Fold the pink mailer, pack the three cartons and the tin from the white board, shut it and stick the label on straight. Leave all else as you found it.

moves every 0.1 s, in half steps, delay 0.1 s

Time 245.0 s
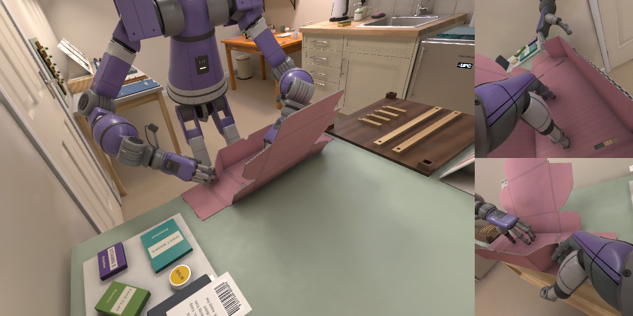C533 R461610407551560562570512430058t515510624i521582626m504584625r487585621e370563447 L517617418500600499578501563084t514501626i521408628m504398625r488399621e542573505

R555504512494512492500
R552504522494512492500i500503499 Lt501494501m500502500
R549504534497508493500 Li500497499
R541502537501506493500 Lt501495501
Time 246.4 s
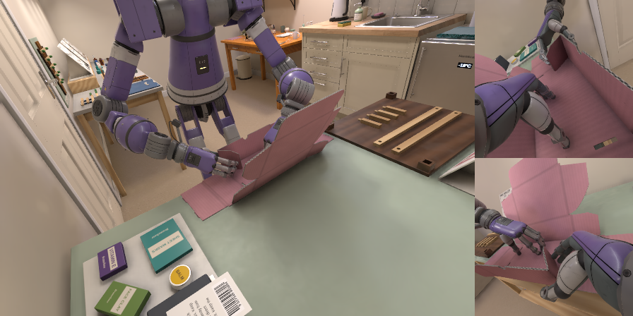C533 R476611414562557554563504423060t515510624i521584626m504584625r487585621e376570454 L517617419500600499578501563084t514501626i520408628m504398625r488399621e542573505

Lt501493501
hold
R502502499t500506500i500501499m500495500r500494500
Rt500511500m500489500r500489500
R504502500t500512500m500488500r500488500 Lt501495500
R505500502t500511500m500489500r500488500
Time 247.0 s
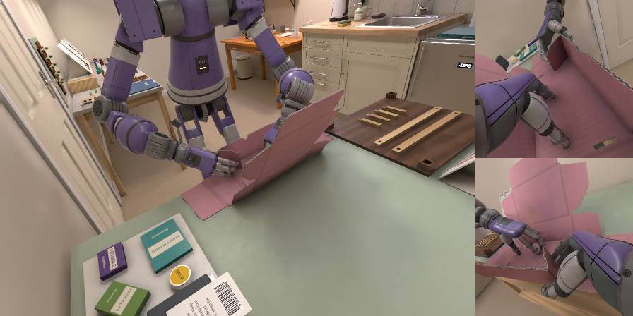C533 R477612414562557554563504423049t515517624i521585625m504577625r487577622e376570454 L517617419500600499578501563084t514501626i520408628m504398625r488399621e542573505

R505500502t500510500m500500501r500495500 Lt501495501
R505500502t500503499i500495500m500500499r500503500 Lt501497501i501496499m500502500
R505500502t501503498i500494500r500505500 Lt501499501i501495499m500501501
R505500502t501506498i499490500m500494499r500501500
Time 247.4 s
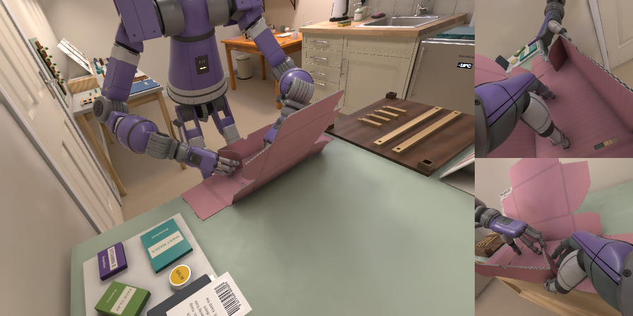C533 R477612414562557554563504423039t515524624i521583625m504573625r487572622e376570454 L517617418500600499578501563084t514502626i520407628m504398625r488399621e542573505

R503502503t501508499r500497500 Lm500501500
R503502503t502509499i500494500 Lt501496500i500498499m500502500
R502500504t502510498i500496499m500496499r500497500 Lt501493501i500501500
R502500506t501510498i500495499m500495499r500497500 Lm500503501
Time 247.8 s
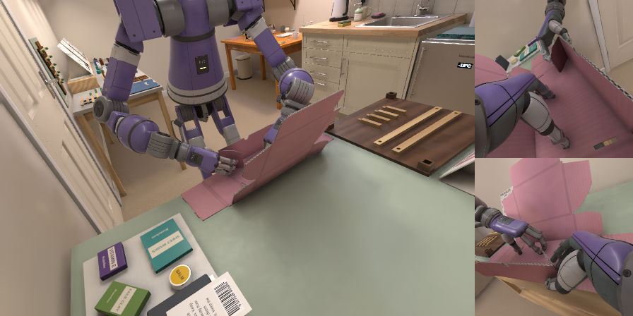C533 R478612415562557554563504423029t515528623i521575625m504568625r487570622e376570454 L517617419500600499578500563085t514502626i521406628m504398625r488399621e542573505

Rt501510498i500494499m501494499r500497500 Lt501494501i500499499m500502501
R503500503t501509498i500495500 Lt501496501i500497499
Rt502509498i500494500m500495499r500497500
R503500501t502510497i500494499m500495499r500497500 Lt501497500m500501500
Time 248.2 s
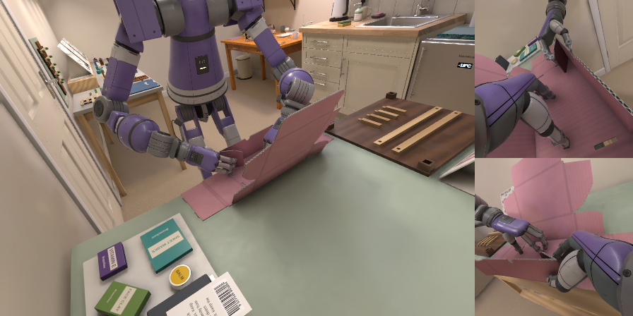C533 R478612416562557554563504423017t515534622i521569624m504564624r487567622e376570454 L517617418500600499578501563084t514502626i521407628m504398625r488399621e542573505

Rt502511497i500493499m500494499r500497500
Rt502512497i500494499m500495499r500497500 Lt501495500m500502500
R502500499t502509498i500496499 Lt501496501m500501501
Rt502506499i500498500m500498500r500497500 Lt501498501i500496499
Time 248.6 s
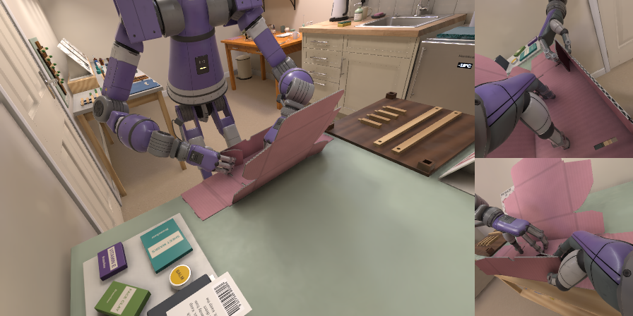C533 R478612416562557554563504423010t515537622i521564624m504560624r487563622e376570455 L517617419500600499578500563085t514502625i520407628m504398625r488399621e542573504

Rt502501500i500501500r500497500 Lt501500500i500495498
Rt501498501i500502501m500500501 Lt501501500
Rt501497501i500503501 Lt501499500i500496499m500501500
R502502499t500498501r500499500
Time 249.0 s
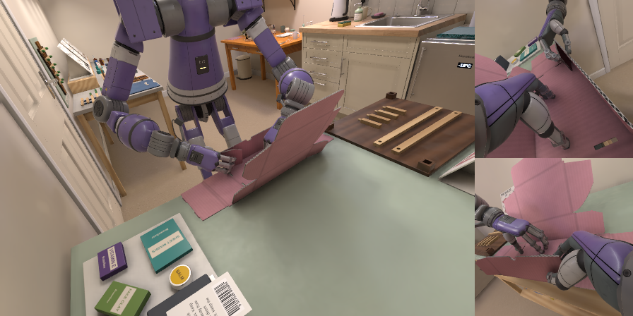C533 R478612416562557554563504423010t515537623i521565624m504559624r487560622e376570455 L517617418500600499578501563085t514502625i520407628m504398625r488399621e542573505

Ri500502500r500499500
Rt500500501
Rt500499500 Lt501500500
Lt501501500i501495498m500500501
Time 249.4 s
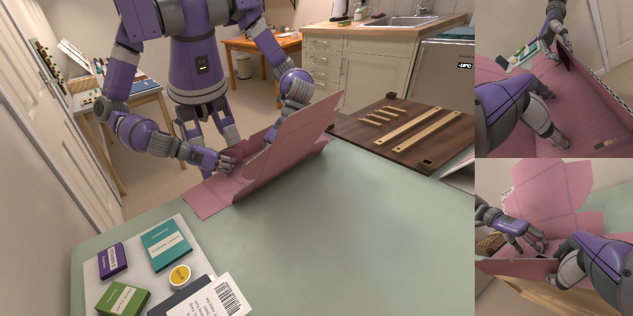C533 R478612416562557554563504423014t515534624i521567625m504559625r487559622e376570455 L517617419500600499578500563085t514502625i520406628m504398625r488399621e542573504

R501502497t500501499 Lt501502500
R500500496t500501500m500501500r500501500
R500500494t500500499i500501500m500502500r500502500
R497500493t500499500i500502500m500503500r500503500 Lt501499500i500496499m500501500
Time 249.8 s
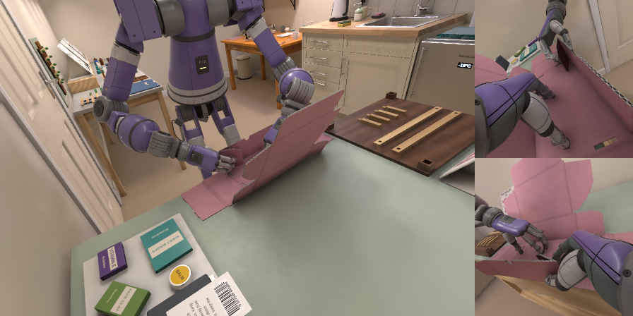C533 R478612416562557554563504423017t515532624i521567625m504560625r487560622e376570454 L517617418500600499578501563085t514502626i521406628m504398625r488399621e542573505

R494500492t500499500i500503500m500503500r500504500 Lt501496500i500498499
R492500490t500493500i500508500m500509500r500510500 Lt501496501
R488500488t500485500i500513501m500515500r500515500 Lt501497501i500497499
R485498485t500483500i500512501m500515500r500513500 Lt501498501i500496499
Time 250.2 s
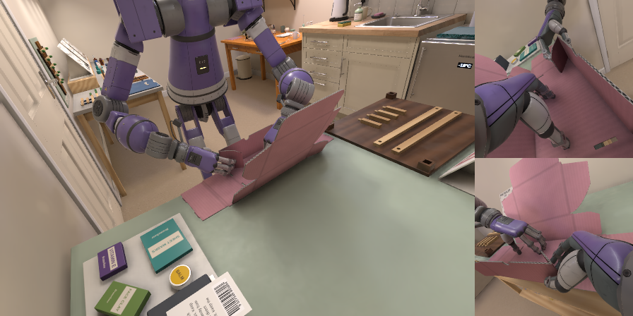C533 R477612414562557554563504423029t515527624i521573625m504567625r487567622e376570454 L517617419500600499578501563085t514502626i521407628m504398625r488399621e542573505

R482498483t500491500m500508500r500508500
R477498481500498500500t500498500 Lt501496501i500497499
R466496471503492503500m500499500 Lt501494501i500499500m500502501
R457488459506488508500
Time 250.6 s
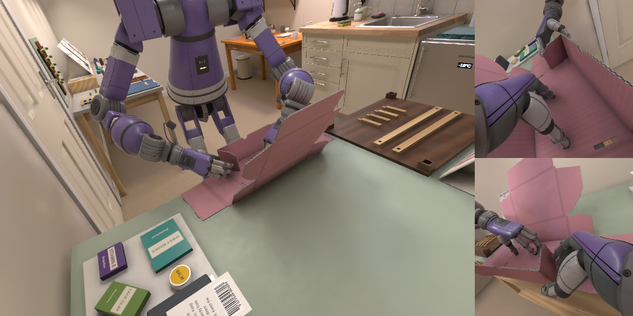C533 R472611411561557555564504423051t515515624i521583626m504578625r487578622e375569453 L517617419500600499578501563085t514502626i520406628m504398625r488399621e542573505

R454476452503486518500i500499500 Lt501494501
R457464448498484527500i500498500
R460456451496482532500i500497500
R465460458495484530500i500496500
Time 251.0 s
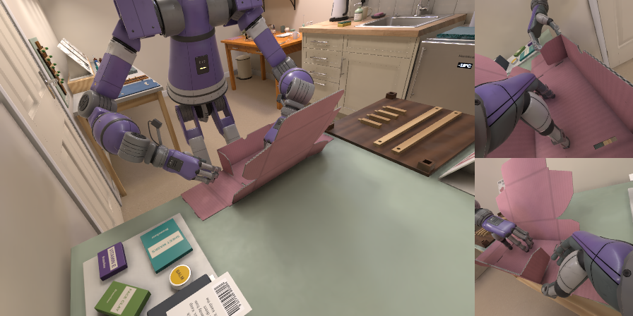C533 R462606401546564561571515431049t515515624i521582626m504578625r487578622e373562443 L517617419500600499578501563085t514501626i520405627m504397625r488399621e542573505

R479476474
hold
hold
R502500499500500500500
hold
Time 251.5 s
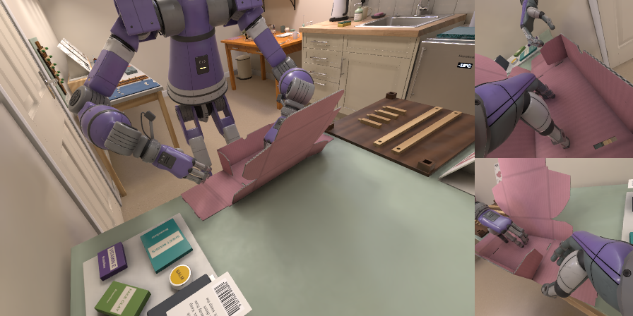C533 R458601397536570562572521434047t515515624i521578626m504578625r487578622e372557436 L517617419500600499578501563085t514501626i520405627m504397625r488399621e542573505

R507500486499500498500t500496500i500504500m500504500r500504500
R523500451494506492500t500491500i500509500m500510500r500510500
R539502417491510484500t500490500i500510500m500511500r500511500
R548502402490512480500
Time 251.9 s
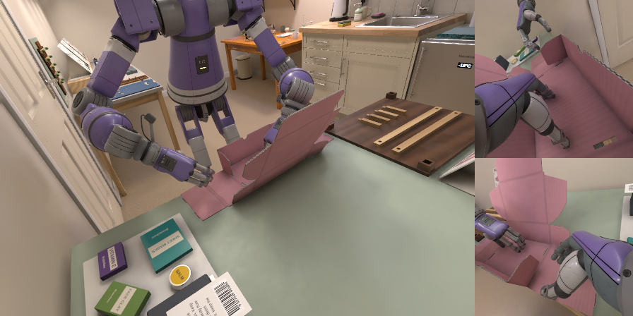C533 R461601390540570559571517432059t515510624i521584626m504584625r487585622e375558435 L517617419500600499578501563085t514501626i520405627m504397625r488399621e542573505

R548502400488514481500t500496500
R548502400488514481500
R547506405489514483500
R553518409490512487500
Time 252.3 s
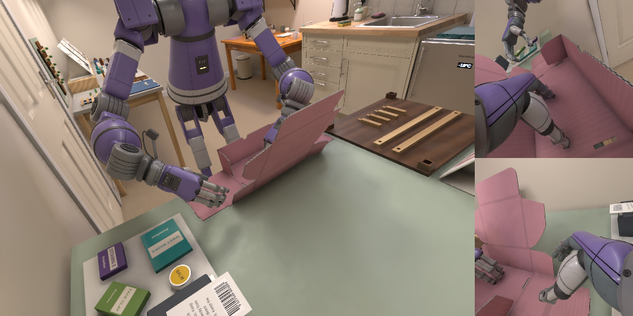C533 R472601370555567550567502426069t515504624i521589626m504589625r487590622e391562428 L517617419500600499578501563085t514501626i520405627m504397625r488399621e542573505

R554528421492508490500
R550530449
R543530469
R540532477
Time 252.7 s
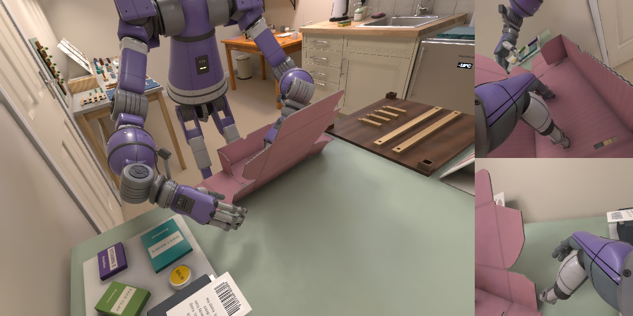C533 R483606356561565546563495423070t515504624i521589626m504589625r487590622e412558419 L517617419500600499578501563085t514501626i520405627m504397625r488399621e542573505

R543526495
R549518519
R538512534503502503500
R523502540512504502500
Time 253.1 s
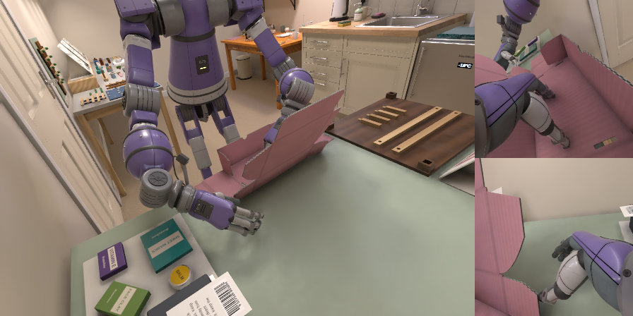C533 R492611357561565545563495423070t515504624i521589626m504589625r487590622e424554416 L517617419500600499578501563085t514501626i521405627m504397625r488399621e542573505

R504496546516502502500
R493492551517498499500e447526524
R490494554518494497500
R495498556517490493500
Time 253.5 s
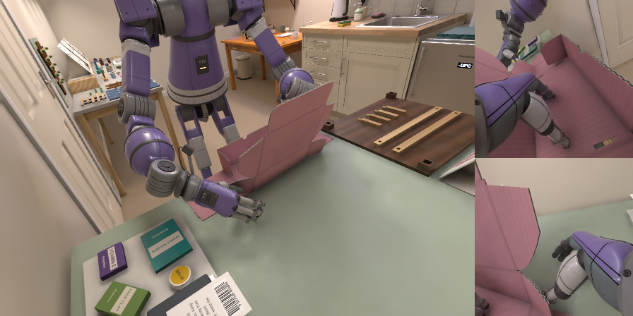C533 R492610367560561552563504422069t514505624i521589626m504589625r487590622e415562423 L517617419500600499578501563085t514501626i520405627m504397625r488399621e542573505

R508504555516488491500
R518506553516488491500
R531506548515488494500t502497500
R538506540511490495500
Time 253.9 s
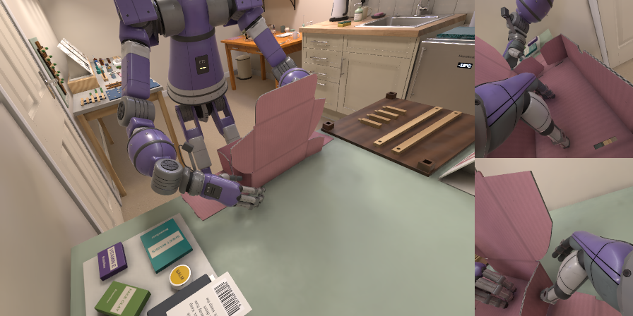C533 R494610379558551563569508429068t514506624i521589626m504589625r487590622e412565426 L517617419500600499578501563085t514501626i520405627m504397625r488399621e542573505

R533504527507494497500t502498500
R515502511t502499500
hold
hold
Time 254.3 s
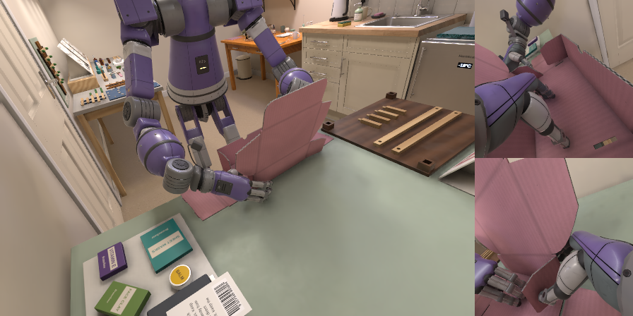C533 R499610384557547567572510432071t516503624i521589626m504589625r487590622e415566427 L517617419500600499578501563085t514501626i520405627m504397625r488399621e542573505

Rt501501500
Rt500501500m500499500r500499500
Ri500494500m500493500r500493500
R502502504t499500500i500489500m500488500r500488500
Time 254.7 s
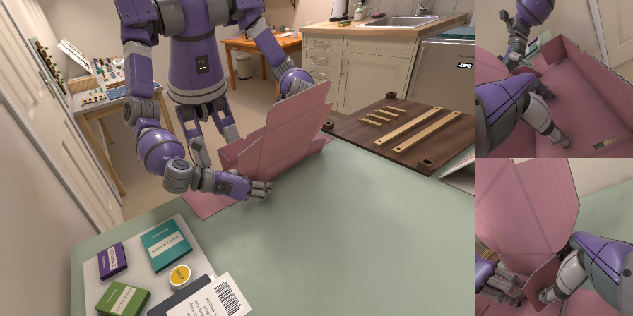C533 R499610384557547567572510432070t516503624i521589626m504589625r487589622e415566427 L517617419500600499578501563085t514501626i520405627m504397625r488399621e542573505

R502502506i500489500m500488500r500488500
R502502506i500489500m500488500r500488500
R502500504i500488500m500488500r500488500
R502500506t500504500i500499499m500501500r500496500
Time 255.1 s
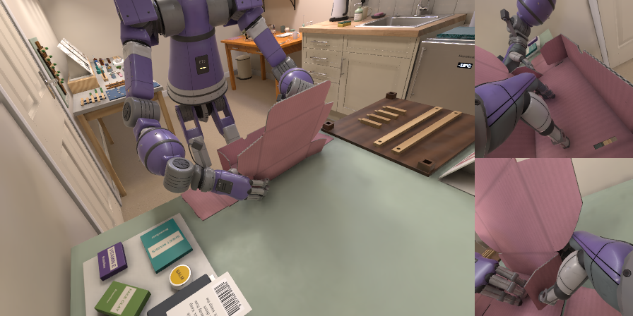C533 R499610385557547567572510432056t515503624i521575626m504573625r487574622e415567428 L517617419500600499578501563085t514501626i520405627m504397625r488399621e542573505

R502500506t500509500i500500499m500504499
R500502506
R500502506t501510500i500496500m500497500r500497500
R502502506r500496500
